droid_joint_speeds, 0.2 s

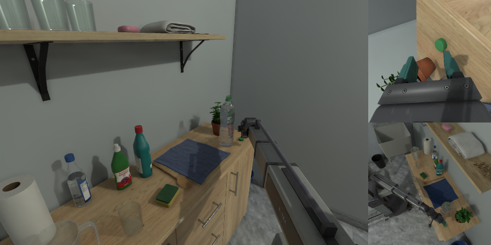R joints 57 142 142 -1 -40 -89, 499 -690 80, 41 -65 -64, -35 54 -77, 59. Torso joints 528. Base. Camera 109 359 608, 59 -70 -39, -77 -63 -4

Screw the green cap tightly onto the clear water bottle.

[0.01, 0.034, 0.034, 0.08, -0.37, -0.09, 0.38, 0.000, 0.000, 0.000, 0.00]
